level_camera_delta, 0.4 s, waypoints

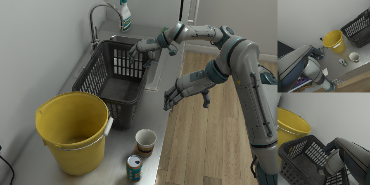R 7 771 1007, -31 95 1, -95 -31 6, 46, tips 15 18 122, 21 79 123, 4 77 123, -13 78 120, -28 80 107. L 144 604 599, 0 100 0, 99 0 -10, 93, tips 15 10 122, 21 -103 119, 4 -105 123, -13 -106 119, -28 -102 98. Camera 1100, 1 69 73, 100 -1 0

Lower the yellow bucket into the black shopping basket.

R447502416498474506499t500500500i500502500m500500500r500500500l500500500 L500500500500500500500
